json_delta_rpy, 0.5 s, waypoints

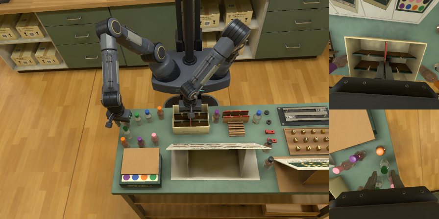R 460 -345 131, 0 0 -100, -19 -98 0, 40. L 385 -7 75, 0 0 -100, -1 -100 0, 2. Base. Camera 1120 -7 1255, -55 -10 -83, -2 99 -10

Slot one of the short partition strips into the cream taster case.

{"right": {"position": {"x": 0.3, "y": 0.5, "z": 0.0}}, "left": {"position": {"x": -0.4, "y": 0.3, "z": -18.7}, "grip": 0.16}, "base": {"forward": 0.3, "left": -0.1, "turn_left": 0.0}}
